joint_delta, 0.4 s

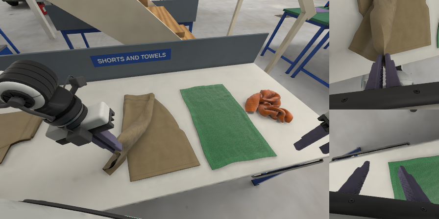R joints 79 78 -81 100 -93 89 -158, 419 -448 945, 0 -1 -100, 0 100 -1, 70. L joints 92 71 -90 143 -89 76 92, 304 186 983, 9 -24 -97, 34 -90 26, 7. Torso joints 400. Base. Head 9 49. Camera 147 12 1366, 65 10 -75, 15 -99 0

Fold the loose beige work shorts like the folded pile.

L506380498467486535587501 B500500500
